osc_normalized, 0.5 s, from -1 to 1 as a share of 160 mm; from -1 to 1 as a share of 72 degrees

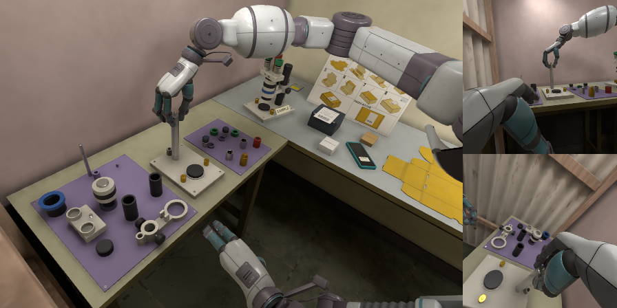R 770 -202 181, 0 0 -100, 39 92 0, 15, tips 22 41 152, 34 77 155, 9 76 154. L 458 18 30, 32 -60 -73, -89 9 -46, 119, tips 21 14 152, 30 -130 154, 6 -130 154. Base. Camera 403 366 636, 22 -72 -65, -91 -39 13

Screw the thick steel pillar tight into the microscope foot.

[0.000, 0.003, -0.001, 0.003, 0.003, -0.482, 1.00, 0.000, 0.000, 0.000, 0.000, 0.000, 0.000, 0.000, 0.000, 0.000, 0.000, 0.000, 0.000, 0.000, 0.000, 0.000, -1.00, 0.000, 0.000, 0.000, 0.000, 0.000, 0.000, 0.000, 0.000, 0.000, 0.000, 0.000, 0.000]
